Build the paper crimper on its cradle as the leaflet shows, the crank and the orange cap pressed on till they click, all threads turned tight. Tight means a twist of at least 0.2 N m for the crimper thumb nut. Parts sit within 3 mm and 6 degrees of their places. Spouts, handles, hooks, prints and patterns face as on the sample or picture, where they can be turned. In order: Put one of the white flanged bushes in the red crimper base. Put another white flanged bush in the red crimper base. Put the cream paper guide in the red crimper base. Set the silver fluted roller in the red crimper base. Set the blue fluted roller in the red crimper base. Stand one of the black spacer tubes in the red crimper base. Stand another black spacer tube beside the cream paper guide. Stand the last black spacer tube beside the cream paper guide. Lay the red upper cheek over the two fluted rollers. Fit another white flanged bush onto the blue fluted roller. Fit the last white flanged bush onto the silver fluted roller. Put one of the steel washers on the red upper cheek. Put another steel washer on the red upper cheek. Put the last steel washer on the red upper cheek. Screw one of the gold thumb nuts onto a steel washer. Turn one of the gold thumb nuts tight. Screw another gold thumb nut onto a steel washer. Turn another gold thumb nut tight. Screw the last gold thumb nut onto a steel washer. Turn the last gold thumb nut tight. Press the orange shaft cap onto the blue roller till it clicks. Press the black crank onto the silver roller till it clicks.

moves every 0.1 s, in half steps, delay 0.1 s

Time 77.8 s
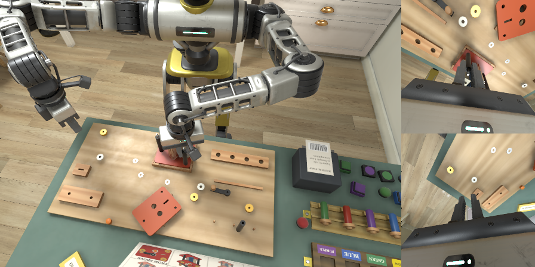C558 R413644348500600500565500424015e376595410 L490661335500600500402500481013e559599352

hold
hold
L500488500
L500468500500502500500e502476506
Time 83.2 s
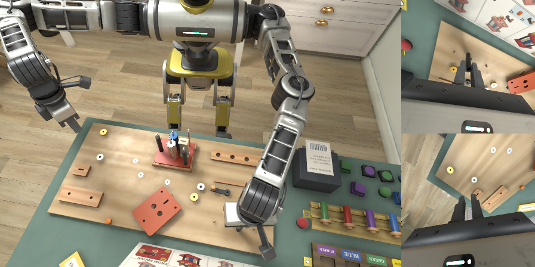C558 R413644348500600500565500424015e376596410 L528666285500600500400500499013e559614350

L501454502
L494428510500502500500e504458501
L487418522
L475420546500502500500
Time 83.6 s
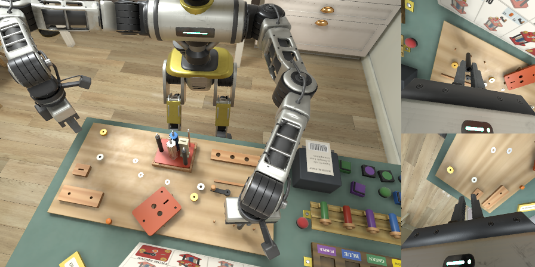C558 R413644348500600500565500424015e376595410 L528658286500600500400500499013e559609351

L465436570502504499500
L455452585502504499500
L449464593
L448472597502502499500e525484508
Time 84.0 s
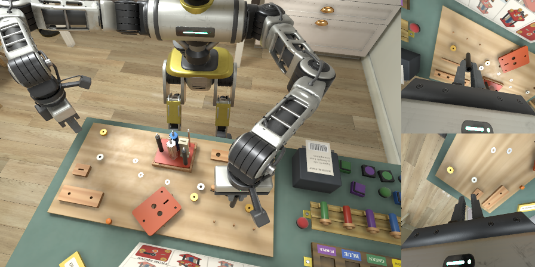C558 R413644348500600500565500424015e376595410 L521643299500600499400500502013e567603352

L448472597502504499500
L448472597e506474507
L446472598502502501500e498466507
L446472598502504501500e491466507
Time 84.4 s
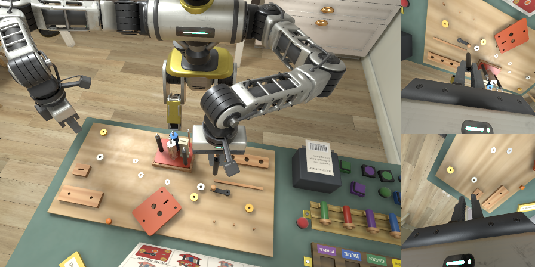C558 R413644348500600500565500424015e376595410 L510637319501600499400501504013e571599354

L446472598
L445472596500502500500
L451476592500502500500
L461498571502504499500
